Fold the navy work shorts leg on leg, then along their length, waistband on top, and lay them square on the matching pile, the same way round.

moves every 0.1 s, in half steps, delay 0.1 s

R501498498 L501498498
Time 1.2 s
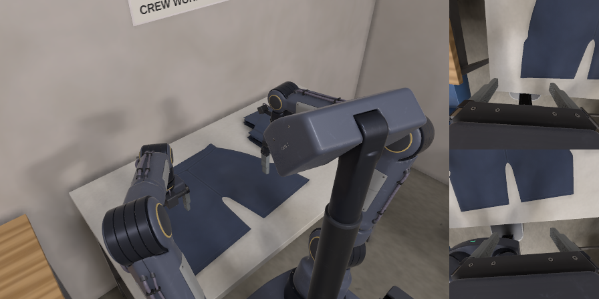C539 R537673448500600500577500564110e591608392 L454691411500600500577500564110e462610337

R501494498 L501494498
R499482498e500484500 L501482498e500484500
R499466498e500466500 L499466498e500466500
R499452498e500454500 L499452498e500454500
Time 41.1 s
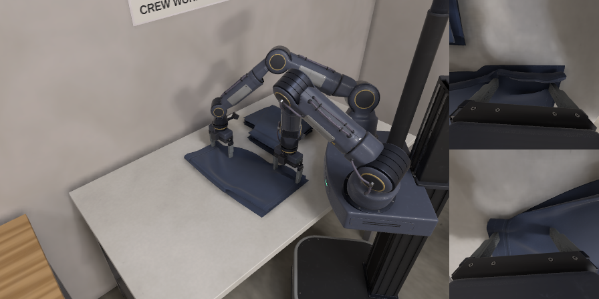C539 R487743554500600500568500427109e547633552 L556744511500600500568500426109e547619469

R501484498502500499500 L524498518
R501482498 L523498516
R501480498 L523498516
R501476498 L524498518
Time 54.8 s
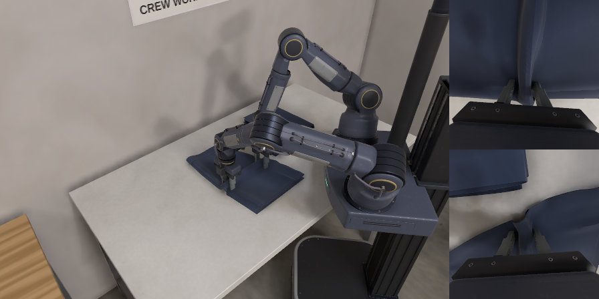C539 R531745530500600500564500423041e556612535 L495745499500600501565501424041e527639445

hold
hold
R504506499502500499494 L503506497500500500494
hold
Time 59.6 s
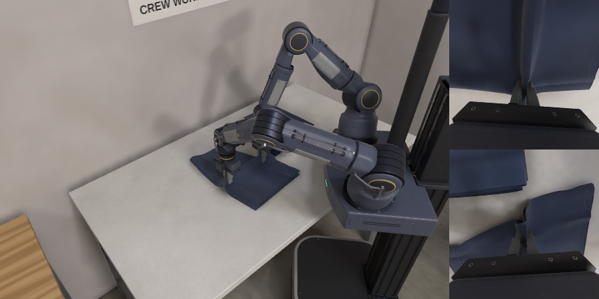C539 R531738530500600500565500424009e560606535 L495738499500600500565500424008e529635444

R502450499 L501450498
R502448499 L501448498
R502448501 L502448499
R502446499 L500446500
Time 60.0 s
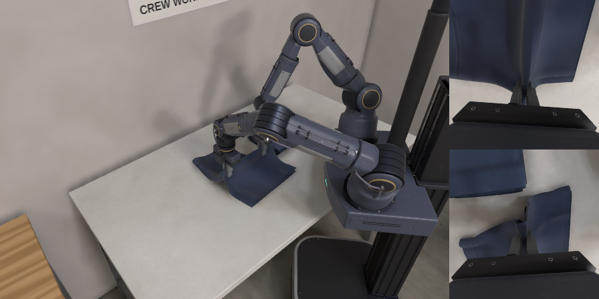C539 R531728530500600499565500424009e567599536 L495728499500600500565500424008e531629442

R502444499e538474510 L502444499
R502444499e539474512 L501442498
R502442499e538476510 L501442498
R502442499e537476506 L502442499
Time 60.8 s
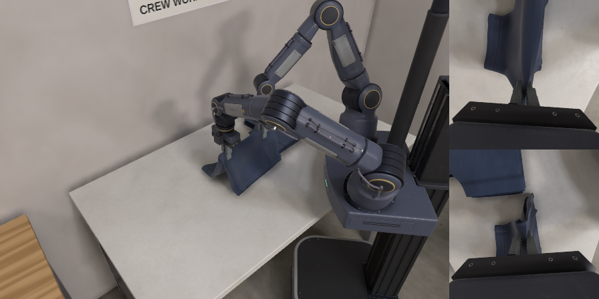C539 R531705530500600500565500424009e584589539 L495706499500600500565500424008e536618438

R502446499502498499500e529486509 L502444499
R502448499e529488507 L502446499
R502448499 L502448499
R502452499 L501454498
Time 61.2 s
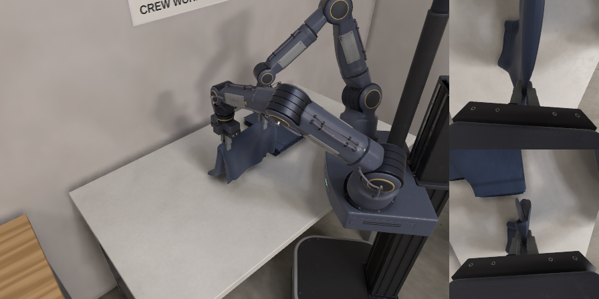C539 R531694530500600500565500424009e591585541 L495695499500600500565500424008e538614437

R502454499 L502454499
R502458499 L501458498
R504462499 L502460499
R502468499 L502466499
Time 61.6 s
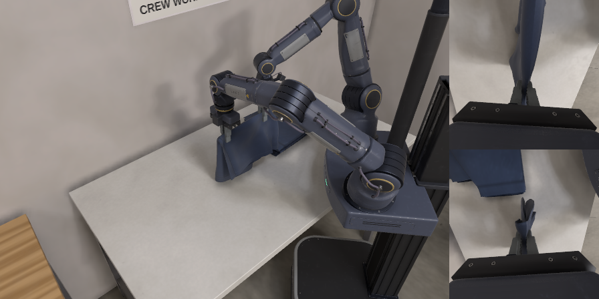C539 R531685530500600500565500424009e596584542 L495686499500600500565500424008e541611437

R502470499 L502470499
R502482499 L501482498
hold
hold
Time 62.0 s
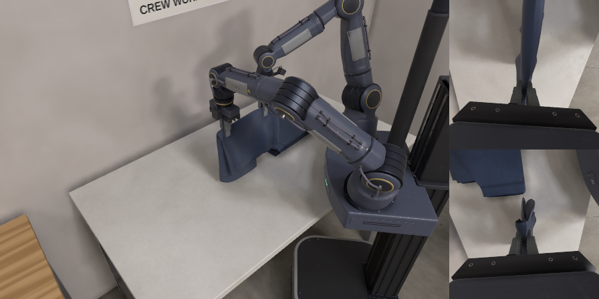C539 R531680530500600500565500424009e599583543 L495680499500600500565500424008e542609437

hold
R504498499 L502498499
L502498499
hold
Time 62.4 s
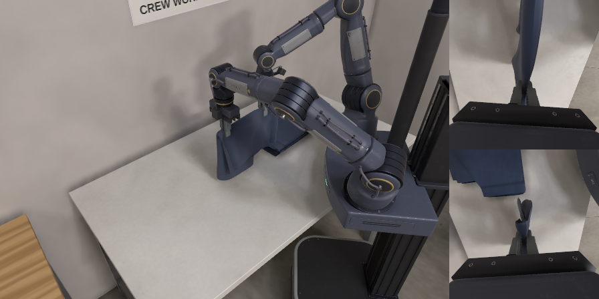C539 R531680530500600500565500424009e599583543 L495680499500600500565500424008e542609437

hold
hold
hold
hold
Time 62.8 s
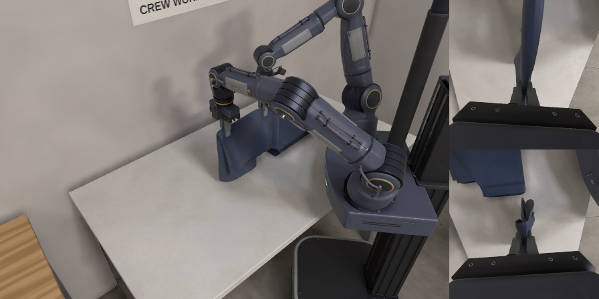C539 R531680530500600500565500424009e599583543 L495680499500600500565500424008e542609437

hold
hold
hold
hold
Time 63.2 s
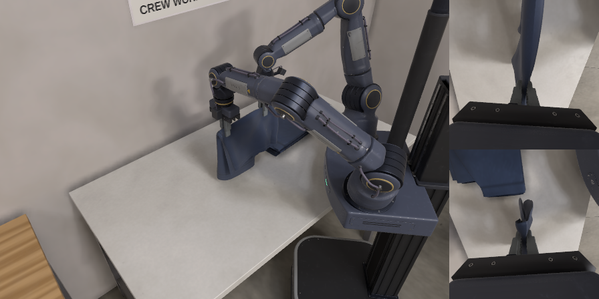C539 R531680530500600500565500424009e599583543 L495680499500600500565500424008e542609437

hold
hold
hold
hold
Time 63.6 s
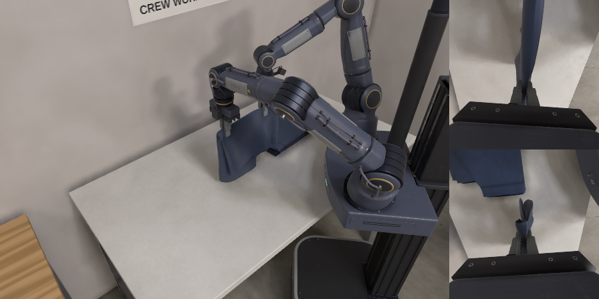C539 R531680530500600500565500424009e599583543 L495680499500600500565500424008e542609437

hold
hold
hold
hold
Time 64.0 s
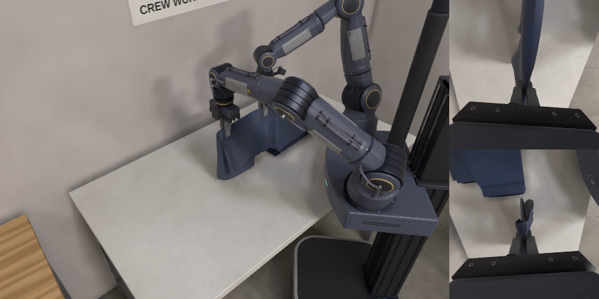C539 R531680530500600500565500424009e599583543 L495680499500600500565500424008e542609437

hold
hold
hold
hold
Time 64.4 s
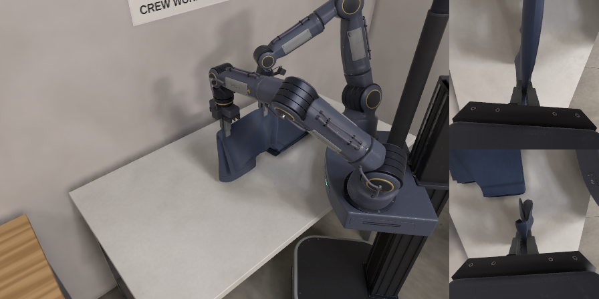C539 R531680530500600500565500424009e599583543 L495680499500600500565500424008e542609437

hold
hold
hold
hold
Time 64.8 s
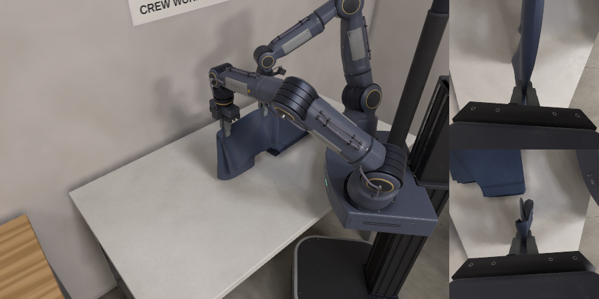C539 R531680530500600500565500424009e599583543 L495680499500600500565500424008e542609437

hold
hold
hold
hold
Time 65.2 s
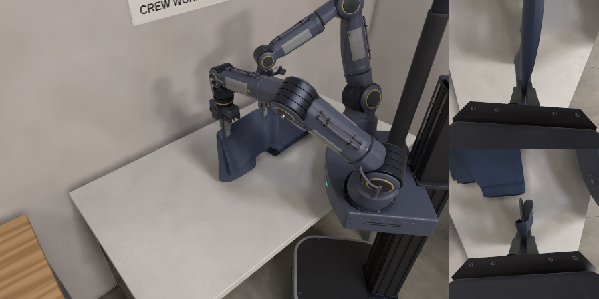C539 R531680530500600500565500424009e599583543 L495680499500600500565500424008e542609437

hold
hold
hold
hold
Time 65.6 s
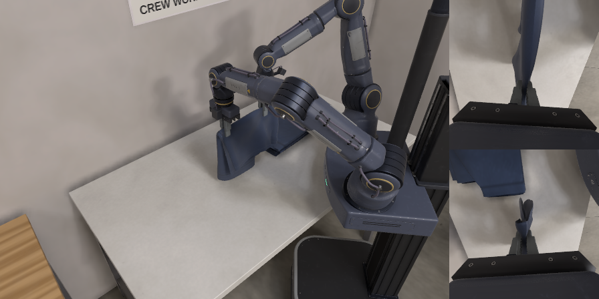C539 R531680530500600500565500424009e599583543 L495680499500600500565500424008e542609437

hold
hold
hold
hold
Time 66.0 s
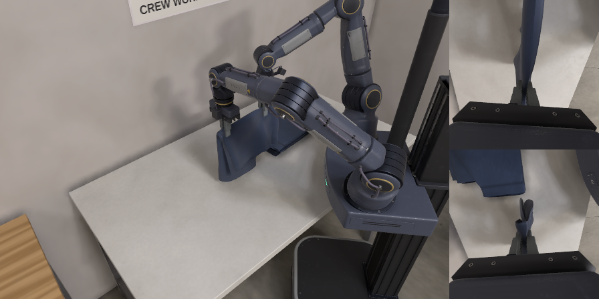C539 R531680530500600500565500424009e599583543 L495680499500600500565500424008e542609437

hold
hold
hold
R501498498 L501498498
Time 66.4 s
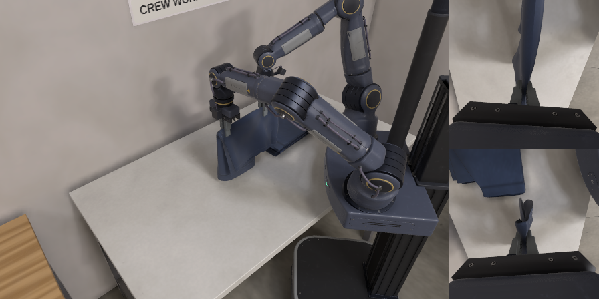C539 R531680530500600500565500424009e599583543 L495680499500600500565500424008e542609437

R501498496 L500498494 B500499499
R499498490500498500500 L501498487501498502500 B500498497
R498498486 L501498481 B501497495
R497498480500496500500 L499498475498496501500 B501496492
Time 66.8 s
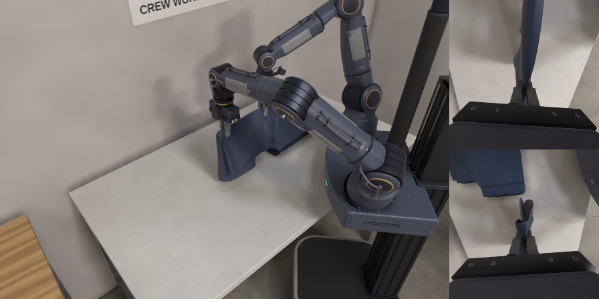C539 R531680530500600500565500424009e599583543 L495680499500600500565500424008e542609437

R495498474500496500500 L498496469500496500500 B501495490
R494498471500496500500 L499498465500496500500 B501494489
R493496467500494500500 L499496459500494500500 B501492487
R492498463500494500500 L497498453500494500500 B501491485
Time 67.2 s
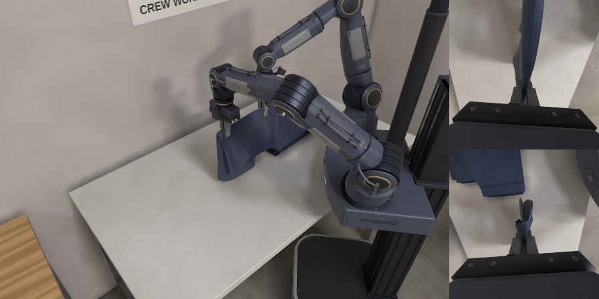C539 R531680530501600500565500424009e598583544 L495680498500600500565500424008e542607437

R491498459500494500500 L496498449500494500500 B502491483
R489498453501492502500 L497498445500492500500 B502490482
R488498447500492500500 L495498437500492500500 B502489480
R487498445500490500500 L497498435498492501500 B502488479
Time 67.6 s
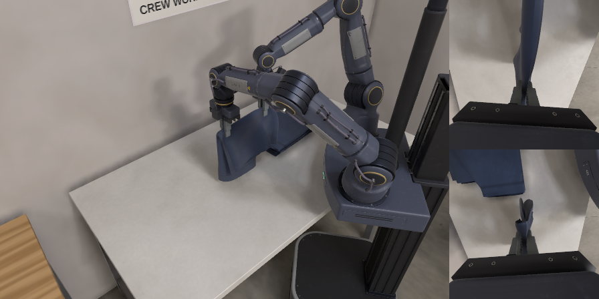C539 R531680530501600500565500424009e598584546 L495680498500600500565500424008e542605438

R487498445500490500500 L498496432498492501500 B502488478
R486498442500490500500 L495498431500490500500 B502487477
R487498439500492500500 L496498426500490500500 B502487476
R485498438501490502500 L496498424500490500500 B503486476
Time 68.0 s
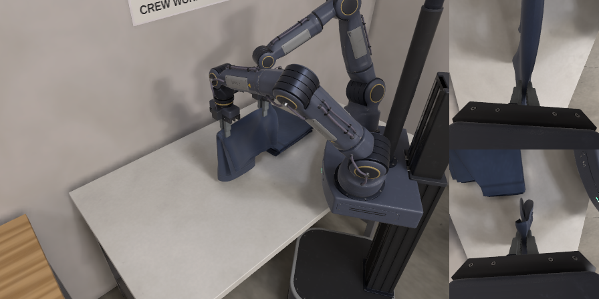C539 R531680530501600500566500425009e598585548 L495680498500600500565500424008e543602439

R485498438501490502500 L496496424500490500500 B503486475
R484498436498490501500 L495496422500490500500 B502486474
R484498436498490501500 L495498422500490500500e520490453 B502486474
R486498433500488500500 L497498420500488500500e520492453 B502485474
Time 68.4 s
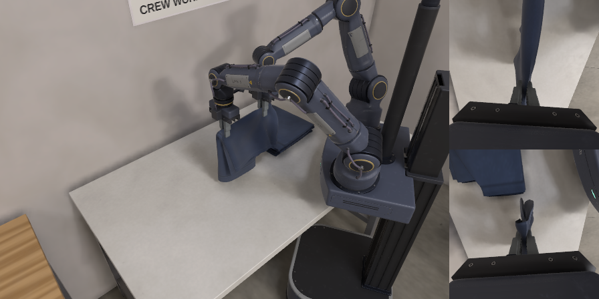C539 R531680529501600500565500424009e598586550 L495680498500600500565500424008e544598441

R484498436500490500500 L495498422498490501500 B503485475
R485498438500490500500 L496498424498490501500 B503486475
R485498440501490502500 L496496426500490500500 B502487475
R487498439500490500500 L496498426500490500500 B502486475
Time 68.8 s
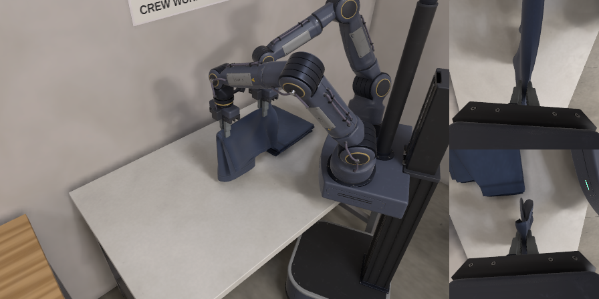C539 R531680529501600500565500424009e599589551 L495680498500600500565500424008e547596445

R488498443500490500500 L497498430500490500500 B502487477
R487498445500490500500 L497498435500490500500 B502487478
R488500447500492500500 L497498435500492500500 B502488478
R491498451498492501500e481512482 L498496440499492502500 B502489480
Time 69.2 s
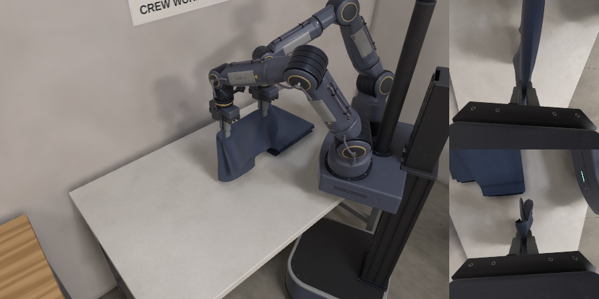C539 R531680529501600501566500425009e599591552 L495680498500600500566500425008e550594449

R490496457499492502500e484512486 L498496447499492502500 B502490482
R491498459501494502500e483512484 L498498449500494500500 B502490483
R494498462500494500500e486512481 L499498452500494500500 B502491484
R493498469500494500500 L500496461 B501493487
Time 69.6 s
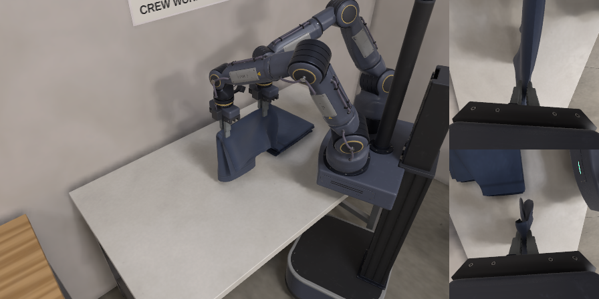C539 R531680529500600500565500424009e600594555 L495680498500600500565500424008e553592454

R494498471 L499496465500496500500 B501494489
R497498476500496500500 L500496471500496500500 B501495490
R497498482 L500498477500496500500 B501495492
R499498488500498500500 L500498485 B500496494
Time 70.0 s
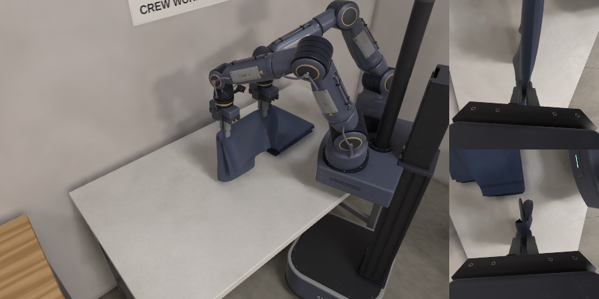C539 R531680529501600500565500424009e601596555 L495680498500600500565500424008e555591457

R502498491 L501498489 B500498496
hold
hold
hold
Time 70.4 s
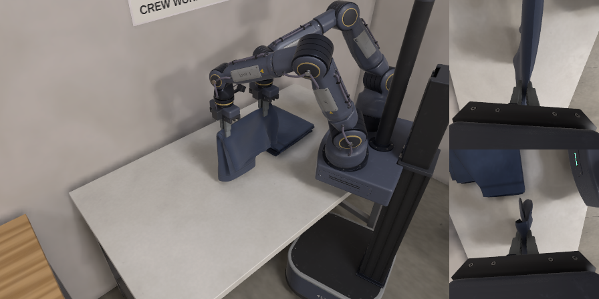C539 R531680530501600500565500424009e601596555 L495680498500600500565500424008e555591458

hold
R504498501
hold
hold
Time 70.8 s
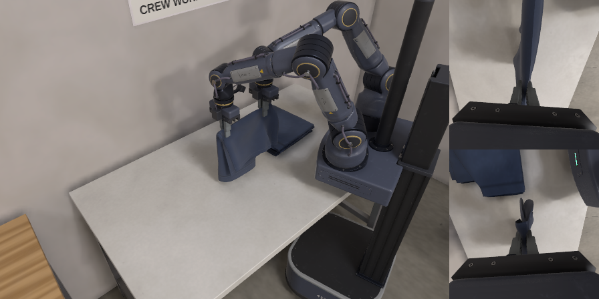C539 R531680530501600500565500424009e601596555 L495680498500600500565500424008e555591458

hold
hold
hold
hold
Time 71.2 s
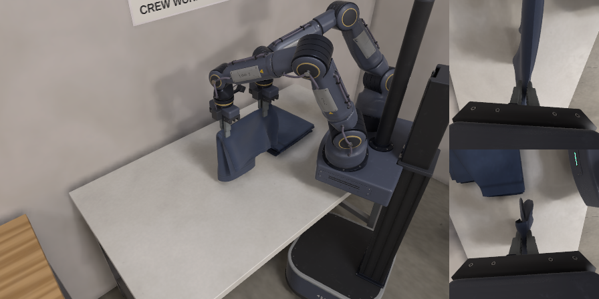C539 R531680529501600500565500424009e601596555 L495680498500600500565500424008e555591458

hold
R500498506500496500500 L504498501500496500500
R495498512501492502500 L507498502500490500500
R492500515501488502500 L509496502500488500500
R492498517501486502500 L509496502501486502500
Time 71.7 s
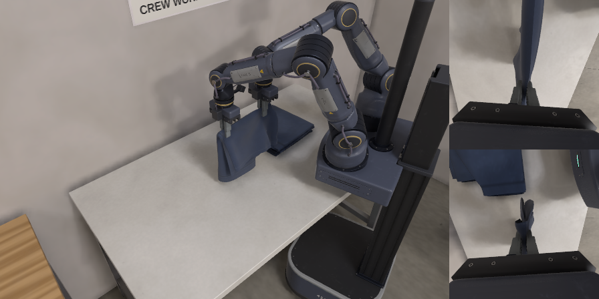C539 R530680530501600500567500426009e601597556 L495680498500600500567500426008e555591458

R493498521500484500500 L509498502501484502500
R490498524500482500500 L511498503500484500500
R488498524501482502500 L511498503500482500500
R486498525501480502500 L511496503501480502500
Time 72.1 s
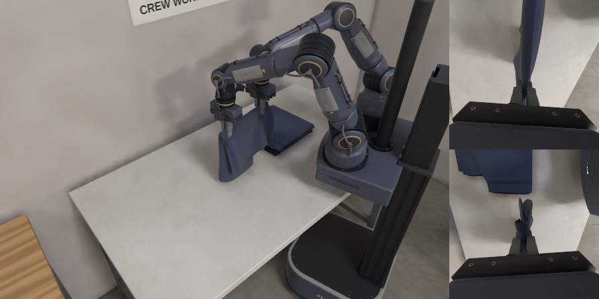C539 R528680534500600500575500433009e599598558 L496680499500600501575501433008e556590458

R484498525501478502500 L512496505501478502500
R483500528501476502500 L514498505501476502500
R481500528501476504500 L516500506501476502500
R481498528503474503500 L517498508503476503500
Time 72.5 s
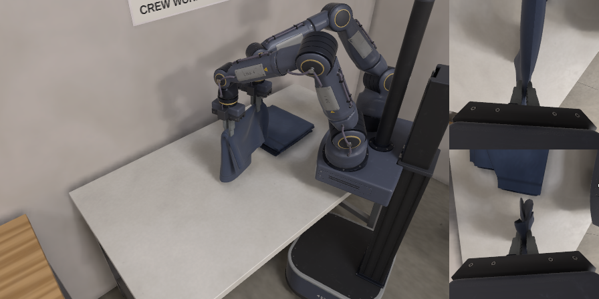C539 R524680539499600501584501445009e597599561 L498680499499600501584501446008e558589458

R479498529503474503500 L517496510503474503500
R477498529501472504500 L517498510502472506500
R477498529502472506500 L517498510502472506500
R475498530502472508500 L520498511502472506500
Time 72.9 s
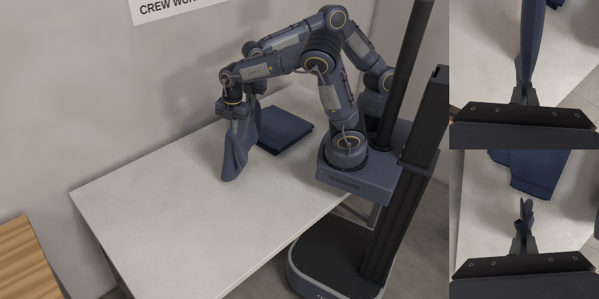C539 R519681545497600501592504462009e595602564 L501681501496600502592504462008e561588458

R474498528502472508500 L520498513502470506500
R474500526502470508500 L521500515502470506500
R473500524502470508500 L521498515502470508500
R471498524500470508500 L521498517502470508500
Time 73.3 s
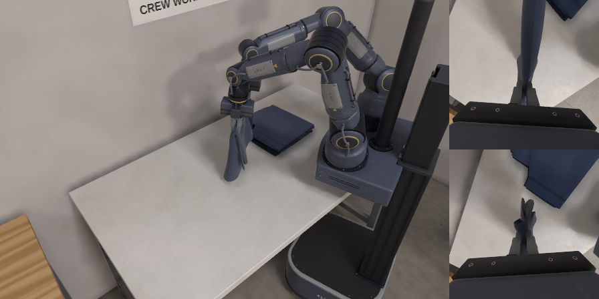C539 R513681550492600502598508481008e593604567 L504681504492600501598508481008e564587459

R471498524501470510500 L522498519501470510500
R473498524501470510500 L522498521501472510500
R472498520501470510500 L522498521499470511500
R472498520499470513500 L523498523499470511500
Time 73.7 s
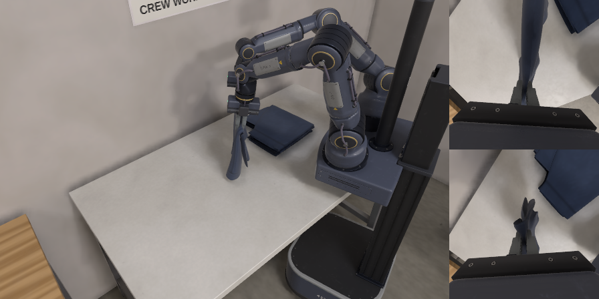C539 R507681555486599500599514502008e591606571 L508681507485599500599515502008e566586459

R472498518497470513500 L521498523499470511500
R476498517497470513500 L520498526499472511500
R475498513497472511500 L519498524497472511500
R475498513497474511500 L519500524497472511500
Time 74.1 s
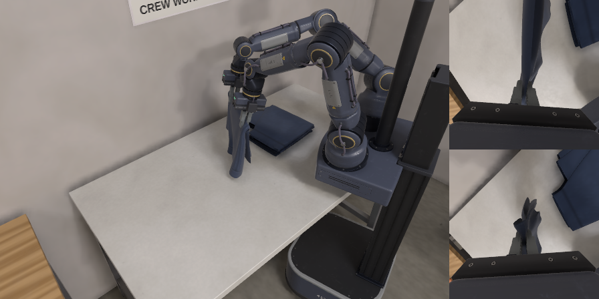C539 R501681558478597494595522522008e590609575 L512681512478597495595522522008e566585461

R476500511497474511500 L520498526497472513500
R478498512495474514500 L518498526495474512500
R480498510495474514500 L518498526495476512500
R482498509495476512500 L515498525495476512500
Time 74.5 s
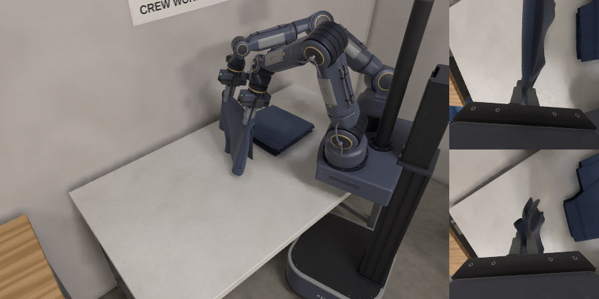C539 R495681561473595488587530539008e588612580 L515681517472595488587531539008e563586465

R483498507494478510500 L515498523494476510500
R483498505494478510500 L515498523494478510500
R485498506494480510500 L512498522494480510500
R487498504494482510500 L512500520494482508500
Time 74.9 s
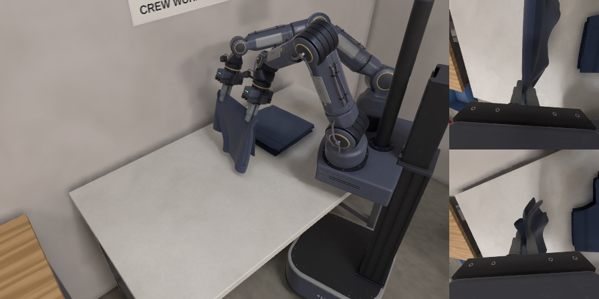C539 R491682562468593479577538551008e587616584 L517681522468592479577538551008e559586472

R489498505494484510500 L510500520494484508500
R490498503494486508500 L509498518494486508500
R492498502495488505500 L510498514495488505500
R494496500495490505500 L509498512497490505500
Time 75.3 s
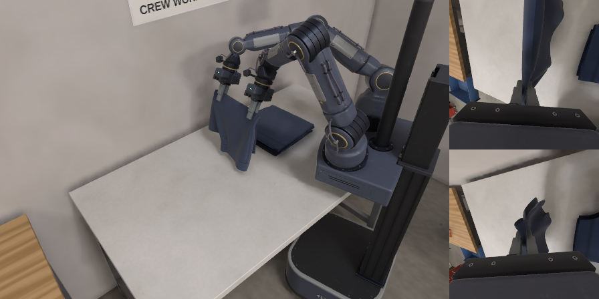C539 R488682563466590472569544558008e586619588 L519682526466589471569545557008e556588479

L506498507499494502500
R502496501499498502500
hold
hold
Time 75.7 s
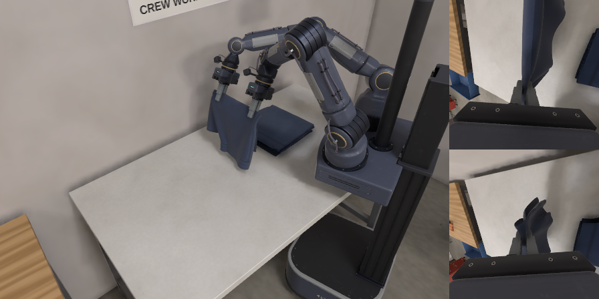C539 R487682563465588468565547560008e585621589 L519682528466588468565547560008e555588482

R502498499
hold
hold
L504498501
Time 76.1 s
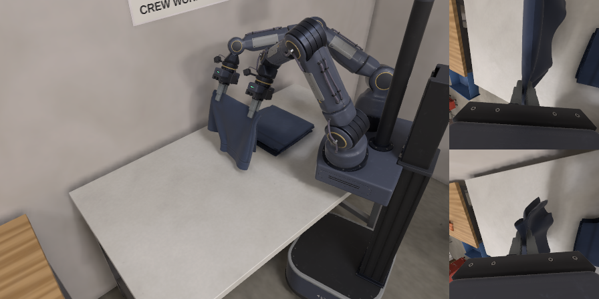C539 R487682563465588468565547560008e585621589 L519682528466588468565547560008e555588482

hold
hold
hold
hold
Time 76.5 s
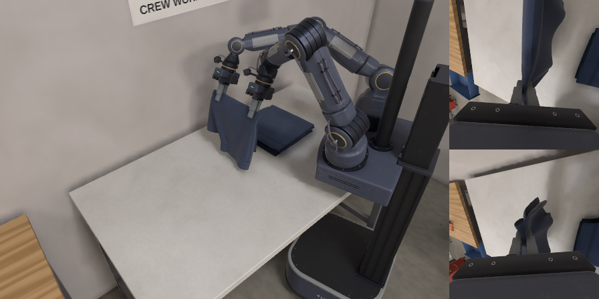C539 R487682563465588468565547560008e585621589 L519682528466588469565547560008e555588482

hold
hold
hold
hold
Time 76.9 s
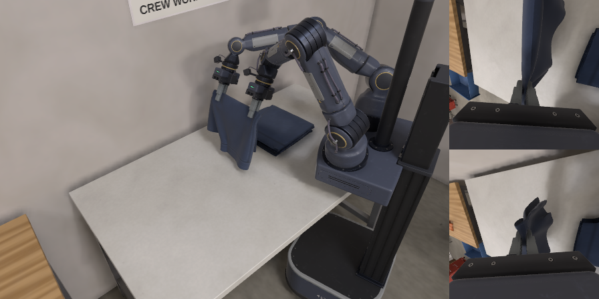C539 R487682563465588468565547560008e585621589 L519682528466588469565547560008e555588482

hold
hold
hold
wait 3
R507506502 L507504502
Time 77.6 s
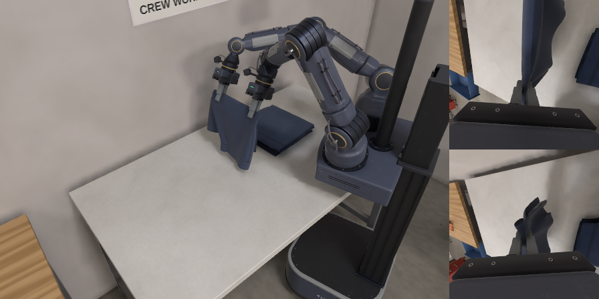C539 R487682563465588468565547560008e585621589 L519682528466588469565547560008e555588482

R510514508 L510512506499498502500
R513520511 L513520509
R516520512 L513522511
R516522512499498502500e509506525 L515524510
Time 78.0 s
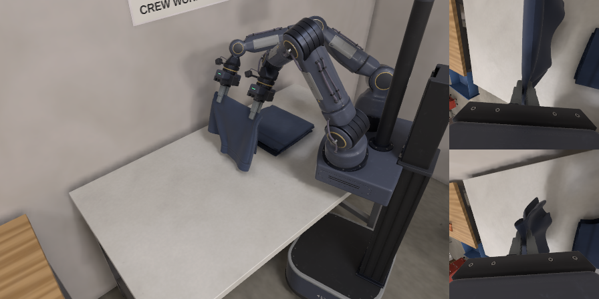C539 R489685564465588468565547560008e586621591 L521685530465588468564548560008e554589484

R518524514e510508528 L518524514
R521526517 L521526517499500502500
R522526519 L523526516
R524526520499500502500 L524528518
